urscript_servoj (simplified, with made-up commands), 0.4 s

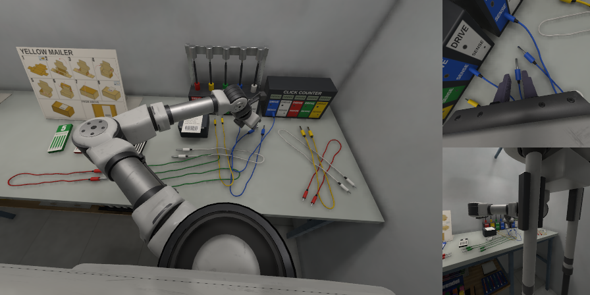R joints -58 90 94 119 101 57 161, 747 -91 59, 36 -36 -86, -71 -71 1, 24. Torso joints 596. Base. Head 4 54. Camera 243 5 578, 59 4 -81, 6 -100 0
servoj([-1.0115, 1.5776, 1.6454, 2.0698, 1.7596, 0.9876, 2.8165])
rq_move(200)
set_torso([0.596])
set_base([0.000, 0.000, 0.0000])
set_head([0.0627, 0.9438])

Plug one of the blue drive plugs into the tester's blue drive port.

servoj([-1.0036, 1.5485, 1.6634, 2.0596, 1.7937, 0.9863, 2.8149])
set_torso([0.597])
set_head([0.0600, 0.9420])
